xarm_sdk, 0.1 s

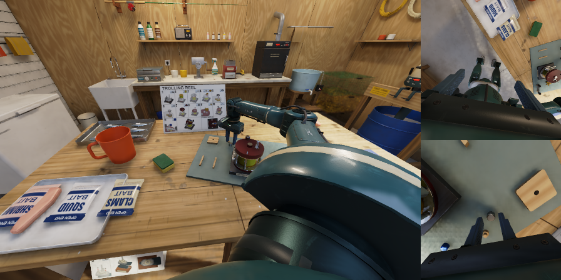R 434 -608 45, 0 0 -100, 100 2 0, 34. L 352 20 513, 0 0 -100, 0 -100 0, 110. Base. Head -47 35. Camera 89 -65 492, 55 -60 -57, -74 -68 0
right.set_servo_cartesian([433.7, -608.0, 45.1, -179.7, -0.2, 91.2])
right.set_gripper_position(259)
left.set_servo_cartesian([351.9, 19.5, 512.5, 180.0, 0.0, 0.0])
left.set_gripper_position(850)
base.move(0.0, 0.0, 0.0)
head.move(-47.4, 34.9)

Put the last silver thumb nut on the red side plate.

right.set_servo_cartesian([433.7, -608.0, 30.1, -179.7, -0.2, 91.1])
left.set_servo_cartesian([352.0, 19.4, 512.5, 180.0, 0.0, 0.0])
